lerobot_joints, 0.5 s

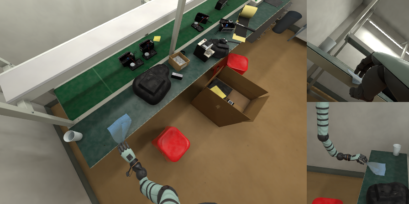R joints -95 -11 48 72 21 50, 256 239 754, 67 41 -62, 53 32 79, 35, tips 15 22 124, 23 71 126, 5 71 125, -13 72 121, -33 72 109. Torso joints 362. Base. Camera 255 -9 1622, 36 -6 -93, -16 -99 0
{"j1.pos": -94.6, "j2.pos": -10.9, "j3.pos": 47.9, "j4.pos": 72.0, "j5.pos": 20.6, "j6.pos": 49.6, "grip.pos": 36, "thumb_x.pos": 14.7, "thumb_y.pos": 21.8, "thumb_z.pos": 124.4, "index_x.pos": 22.7, "index_y.pos": 71.4, "index_z.pos": 125.6, "middle_x.pos": 5.0, "middle_y.pos": 71.3, "middle_z.pos": 125.2, "ring_x.pos": -13.0, "ring_y.pos": 72.1, "ring_z.pos": 121.4, "little_x.pos": -33.3, "little_y.pos": 72.0, "little_z.pos": 109.3, "t1.pos": 361.8, "forward.pos": 0.0, "left.pos": 0.0, "turn_left.pos": 0.0}

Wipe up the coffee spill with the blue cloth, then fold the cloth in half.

{"j1.pos": -86.6, "j2.pos": -10.4, "j3.pos": 49.4, "j4.pos": 65.3, "j5.pos": 25.7, "j6.pos": 45.1, "grip.pos": 36, "thumb_x.pos": 14.7, "thumb_y.pos": 21.6, "thumb_z.pos": 124.4, "index_x.pos": 22.5, "index_y.pos": 71.5, "index_z.pos": 125.6, "middle_x.pos": 5.0, "middle_y.pos": 71.4, "middle_z.pos": 125.1, "ring_x.pos": -12.8, "ring_y.pos": 72.2, "ring_z.pos": 121.4, "little_x.pos": -33.9, "little_y.pos": 72.0, "little_z.pos": 109.3, "t1.pos": 361.8, "forward.pos": 0.0, "left.pos": 0.0, "turn_left.pos": 0.0}
